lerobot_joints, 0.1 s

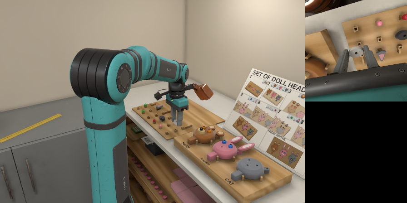R joints -48 -3 115 0 68 38, 424 400 68, 0 0 -100, -16 99 0, 37. Base. Camera -9 -617 666, 28 87 -41, 95 -32 -3
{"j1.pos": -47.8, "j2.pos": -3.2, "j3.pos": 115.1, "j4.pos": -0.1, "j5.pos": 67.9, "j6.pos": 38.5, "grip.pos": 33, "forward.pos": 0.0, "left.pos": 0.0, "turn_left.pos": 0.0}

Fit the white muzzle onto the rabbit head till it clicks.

{"j1.pos": -43.8, "j2.pos": -6.0, "j3.pos": 115.1, "j4.pos": -0.1, "j5.pos": 70.8, "j6.pos": 34.5, "grip.pos": 27, "forward.pos": 0.2, "left.pos": 0.2, "turn_left.pos": 0.0}
